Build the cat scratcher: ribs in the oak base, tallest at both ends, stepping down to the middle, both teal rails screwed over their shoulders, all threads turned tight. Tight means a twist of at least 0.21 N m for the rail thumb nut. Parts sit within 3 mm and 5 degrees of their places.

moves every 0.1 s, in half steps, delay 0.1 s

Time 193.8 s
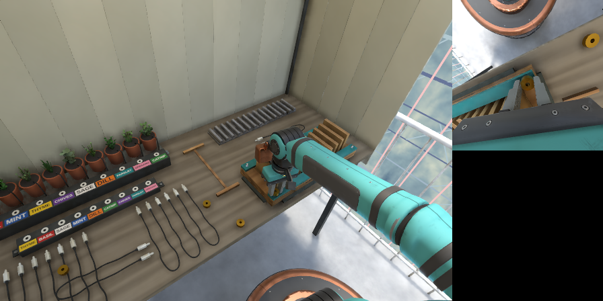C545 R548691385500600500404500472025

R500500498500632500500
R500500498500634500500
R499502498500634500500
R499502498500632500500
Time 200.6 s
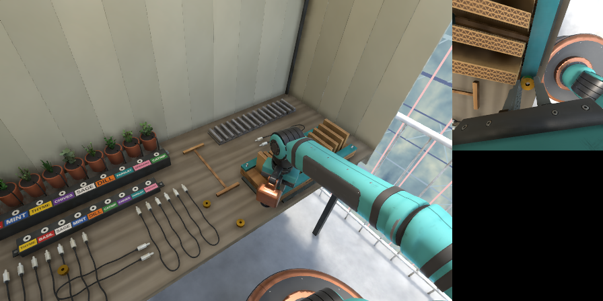C545 R548691385500600500583500444025

R500502497500632500500
R501502498502632501500
R501502498502632501500
R500502498502634500500
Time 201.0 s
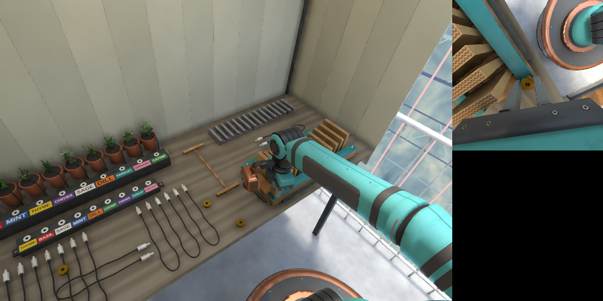C545 R548691385500600500515500401025

R500502498500634500500
R499502498501632502500
R500502500501632502500
R500502500500632500500
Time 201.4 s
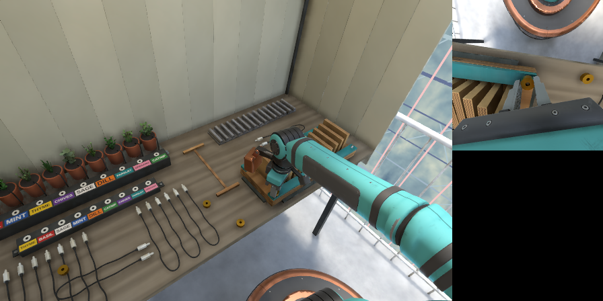C545 R548691385500600500437500422025

R500502500500632500500
R500502500500628500500
R500502500500602500500
R500502500500572500500
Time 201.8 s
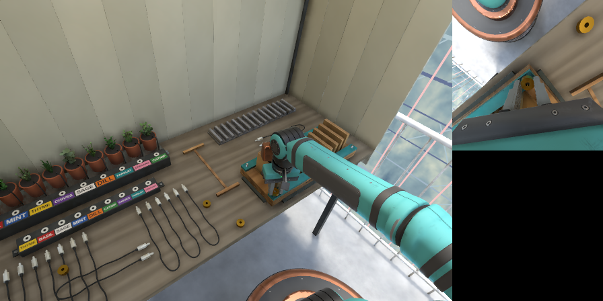C545 R548691385500600500401500484025

R500502500502550500500
R500502500502544500500
R500502500500544500500
R500502500500546500500
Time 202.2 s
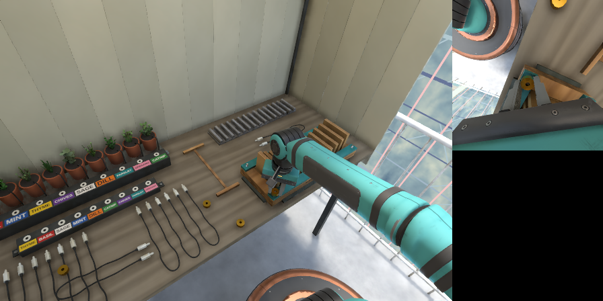C545 R548691385500600500406500533025

R500502500500570500500
R500502500500600500500
R500502500500624500500
R501502499500632500500
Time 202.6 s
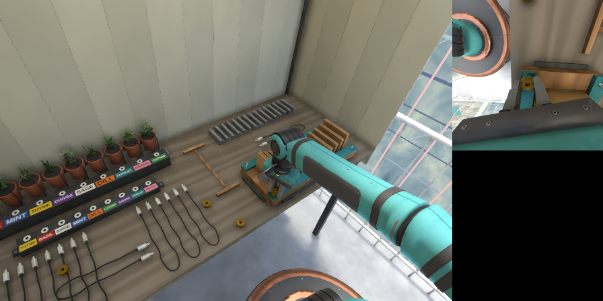C545 R548691385500600500428500569025

R501502498500632500500
R501502498500628500500
R500502498500604500500
R500502498500574500500
